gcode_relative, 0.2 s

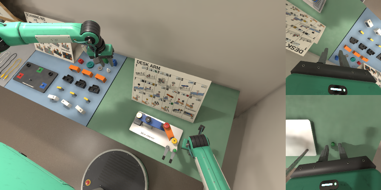R 448 -429 36, 0 0 -100, 15 -99 0, 32. L 624 115 321, 0 0 -100, -39 92 0, 37. Base. Camera 291 -330 968, 34 27 -90, 43 -90 -11

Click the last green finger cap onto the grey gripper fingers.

T1 G91 G1 X-0.9 Y1.0 Z-9.4
